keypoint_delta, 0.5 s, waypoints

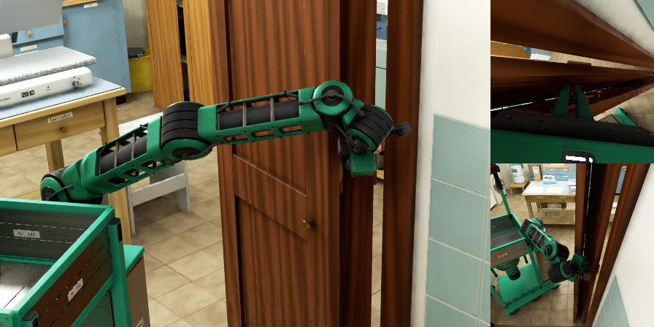R 208 719 1722, -5 59 81, 4 81 -59, 14. Camera 1795, -2 38 92, 100 4 0

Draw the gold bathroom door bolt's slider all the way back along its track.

R500478500501511492500489508
